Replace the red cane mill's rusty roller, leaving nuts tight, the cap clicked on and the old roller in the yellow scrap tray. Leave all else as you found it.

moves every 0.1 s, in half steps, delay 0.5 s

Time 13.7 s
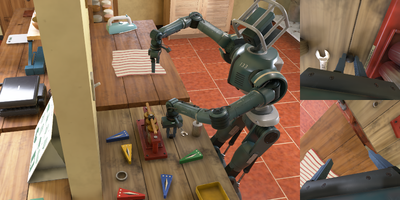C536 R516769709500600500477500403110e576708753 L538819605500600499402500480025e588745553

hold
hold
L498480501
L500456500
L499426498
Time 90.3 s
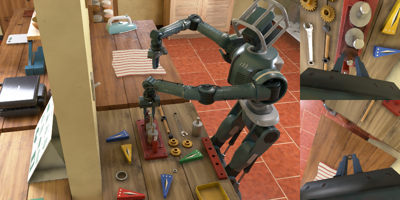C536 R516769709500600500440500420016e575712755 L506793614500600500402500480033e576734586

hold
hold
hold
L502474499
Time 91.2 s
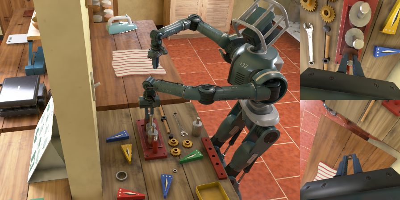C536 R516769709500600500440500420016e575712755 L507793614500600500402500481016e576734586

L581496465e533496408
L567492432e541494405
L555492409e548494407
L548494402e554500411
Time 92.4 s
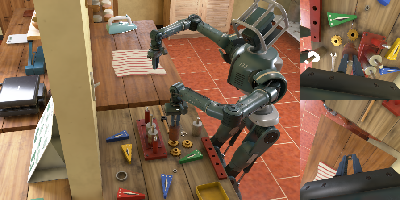C536 R516769709500600500440500420016e575712755 L542784585500600500402500481016e597729538

L548494401e577500466
L548494401e575498473
L548494401499498498500e573498479
L547494399e568498482
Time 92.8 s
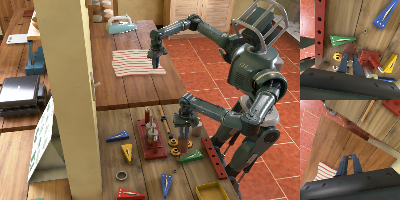C536 R516769709500600500440500420016e575712755 L551784563500600500402500481016e613730525

L546494401e566500488
L545494399e561500491
L548494401e555500493
L548494401e547498496
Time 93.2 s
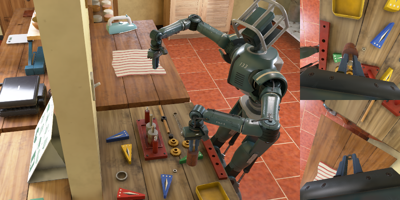C536 R516769709500600500440500420016e575712755 L561785541500600500402500481016e631730517

L546494401
L543494406
L535494426
L524492449
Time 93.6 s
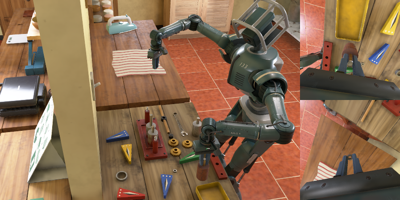C536 R516769709500600500440500420016e575712755 L571786519500600500402500480016e645730515

L511490477
L502490495
hold
hold
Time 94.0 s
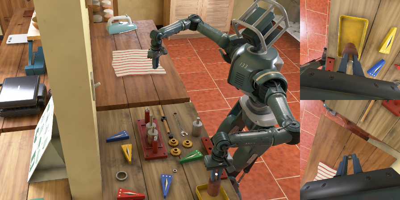C536 R516769709500600500440500420016e575712755 L581787498500600500402500480016e654730514

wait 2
L499488504
hold
L499488504
hold
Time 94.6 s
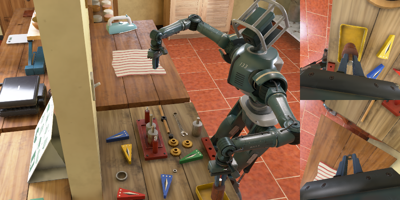C536 R516769709500600500440500420016e575712755 L583787493500600500402500480016e656730514

hold
hold
L501508502
L503528501
L503536501
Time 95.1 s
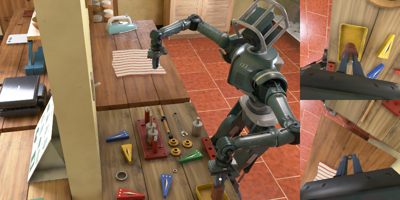C536 R516769709500600500440500420016e575712755 L583787494500600500402500480016e656730514

L503530501
L501520502
L501512502
L501502502
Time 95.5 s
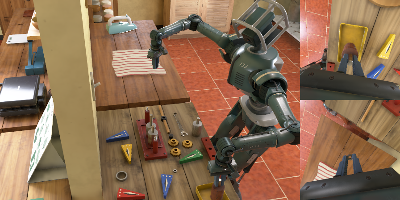C536 R516769709500600500440500420016e575712755 L583789494499600500402499480016e656730514

hold
hold
L500492500
hold
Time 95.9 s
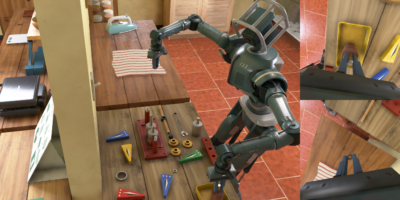C536 R516769709500600500440500420016e575712755 L583797494500600500402500480016e655731514

hold
hold
L501490502
hold
hold
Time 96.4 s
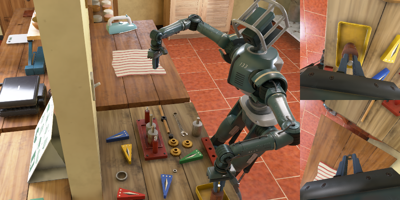C536 R516769709500600500440500420016e575712755 L583797494500600500402500480016e655731514

hold
L501498502500500500517
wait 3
L502498499
L502476499
L501452502
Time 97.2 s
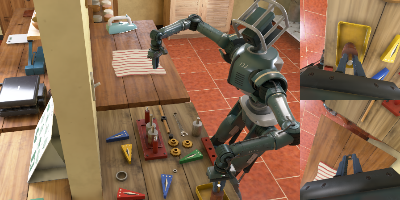C536 R516769709500600500440500420016e575712755 L583797494499600500402499480024e655731514

L500434511
L497432529
L496454554
L494478579
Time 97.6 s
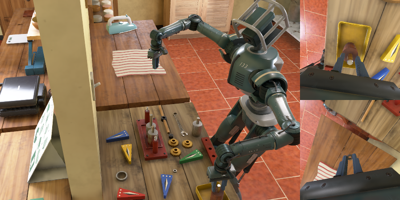C536 R516769709500600500440500420016e575712755 L583796494500600500402500480033e655731514

L491496594
L490504605
L491506607
L491506607
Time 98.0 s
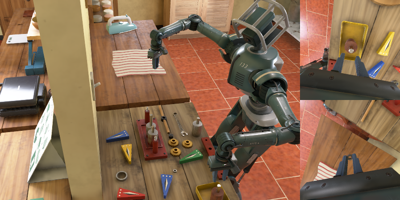C536 R516769709500600500440500420016e575712755 L583783498499600500402499480033e656730514

L491506607
L491506607
Re500500500 L491506607e455496503
L491506607
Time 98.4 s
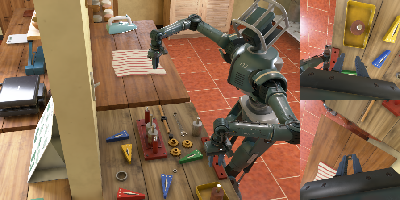C536 R516769709500600500440500420016e575712755 L581782519500600499402500480033e656730514

L491506607503500501500
L493508606
L491506607
L491504607
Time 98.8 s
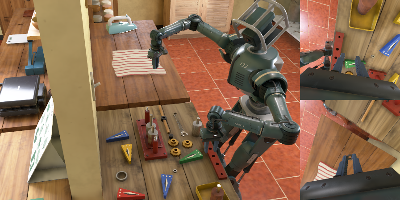C536 R516769709500600500440500420016e575712755 L579783542500600499402500480033e650731514

L491506607e408498534
L493506606e410500540
L493506606e409506549
L492506604e412506557
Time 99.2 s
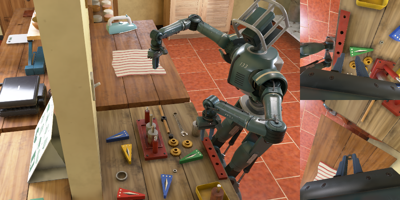C536 R516769709500600500440500420016e575712755 L578785565500600500402500480033e637731516

L491506601
L492504592
L496504567
L498502541
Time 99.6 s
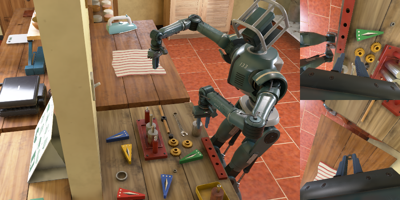C536 R516769709500600500440500420016e575712755 L576786589500600500402500480033e617732523

L498502520
hold
hold
hold
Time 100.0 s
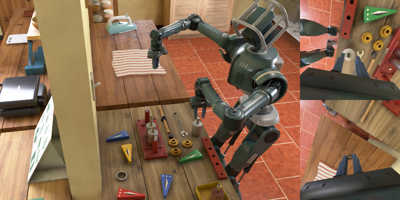C536 R516769709500600500440500420016e575712755 L574787609501600499402500480033e599733537

hold
hold
hold
L499500498
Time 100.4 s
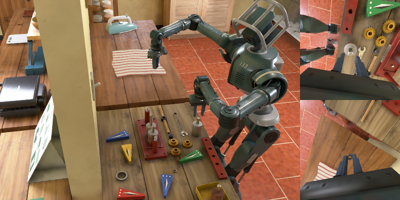C536 R516769709500600500440500420016e575712755 L574787613500600500402500480033e595734541

hold
L501500497
hold
L500500500
hold
L500512500
L501528497
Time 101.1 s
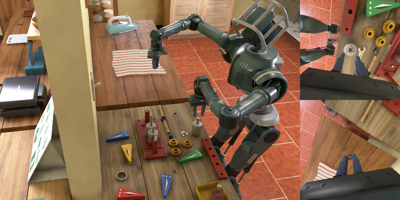C536 R516769709500600500440500420016e575712755 L574787613500600500402500480033e595734541

L501538496
L498540494501500502500
L499536496
L501528497
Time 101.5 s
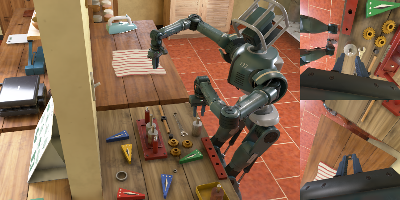C536 R516769709500600500440500420016e575712755 L574788612500600500402500480033e595734540

L500516500
L500506500
hold
L500500500500500500467
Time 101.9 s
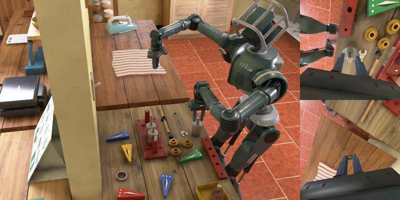C536 R516769709500600500440500420016e575712755 L574796612500600500402500480033e596738540

hold
hold
hold
hold
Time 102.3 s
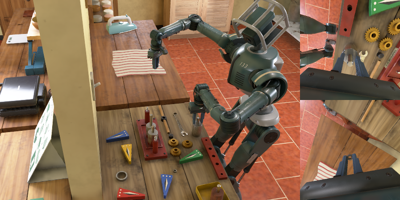C536 R516769709500600500440500420016e575712755 L574799611500600500402500480033e597740540

hold
hold
hold
L498472501
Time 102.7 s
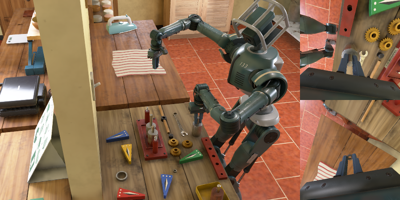C536 R516769709500600500440500420016e575712755 L574799611500600500402500480015e597740540

L490448501
L464436506e485460512
L439438513
L411458519
L395480520
L390494520
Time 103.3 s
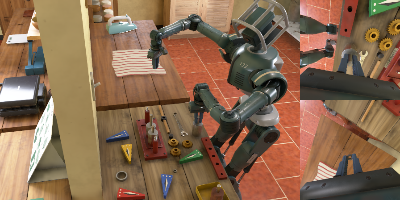C536 R516769709500600500440500420016e575712755 L574796611501600500402501480015e596739540

L390494520
L390494520
L387492516
L388492506498502501500e468490579
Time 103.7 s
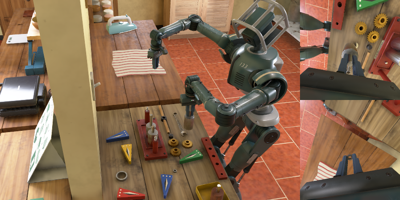C536 R516769709500600500440500420016e575712755 L559787614500600500402500480015e592733545

L391492492e472490582
L400492482499500503500e477494580
L418492478e484492574
L443490482e487492564
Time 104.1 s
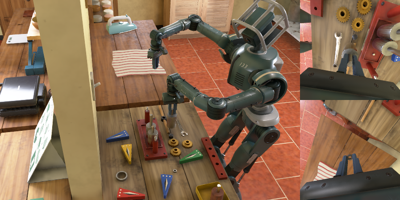C536 R516769709500600500440500420016e575712755 L535788618500600501402501480015e584734558

L466488487e493494545
L485488495e497496522
Le498498507
hold
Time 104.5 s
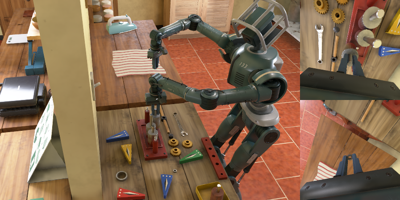C536 R516769709500600500440500420016e575712755 L513789617501600500402501481015e578733575

hold
hold
hold
hold
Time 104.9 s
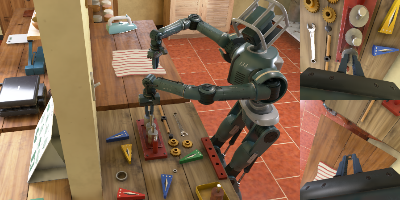C536 R516769709500600500440500420016e575711755 L507789614500600500402500481015e576733585

hold
hold
L502488499
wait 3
L503492501
L504494499
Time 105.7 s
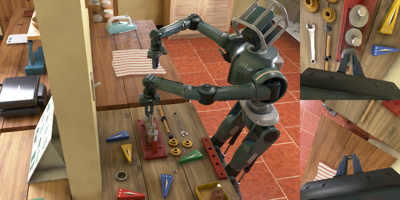C536 R516769709500600500440500420016e575711755 L506789614500600500402500481015e576733585

L504502499
L504510499
L503516501
L502516499
L502506499
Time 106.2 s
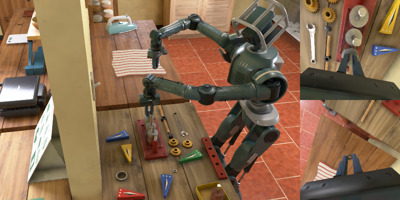C536 R516769709500600500440500420016e575711755 L507789614500600500402500481015e576733585

hold
hold
L500492500
hold
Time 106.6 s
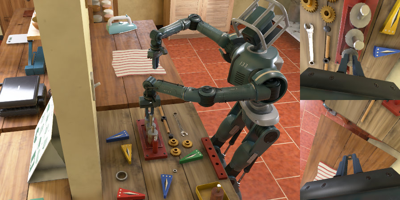C536 R516769709500600500440500420016e575711755 L507793614500600500402500481015e576735584

hold
hold
L502490499500500500500
hold
hold
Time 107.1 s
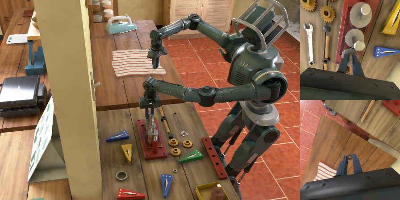C536 R516769709500600500440500420016e575711755 L507793614500600500402500481015e576736584

hold
L501490502500500500517
L500498500
hold
L502510499
hold
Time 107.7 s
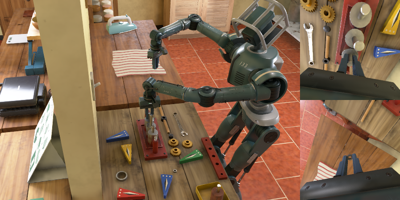C536 R516769709500600500440500420016e575711755 L507793614500600501402500481015e576736584

L502486499498500501500
L502462499498500501525
L507438495
L518420490
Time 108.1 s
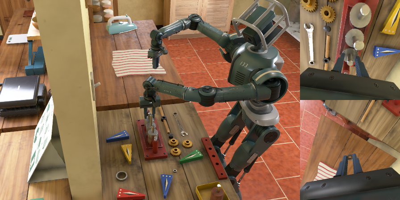C536 R516769709500600500440500420016e575711755 L507792614500600501402500481032e576736585

L535424479
L556448467
L574478457e529498396
L585500451e542506392
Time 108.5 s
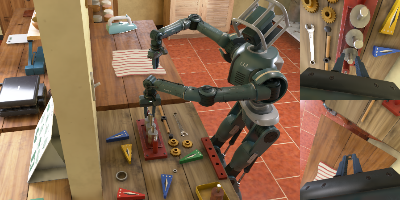C536 R516769709500600500440500420016e575711755 L507789614499600500402499481032e576734584

L588522450e546514401
L588538450501500497500
L588544450
L588544450
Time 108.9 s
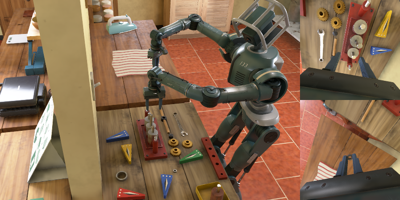C536 R516769709500600500440500420016e575711755 L514774610499600500402499481057e579729571

L588546450
L588546450
L588546450
L588546450
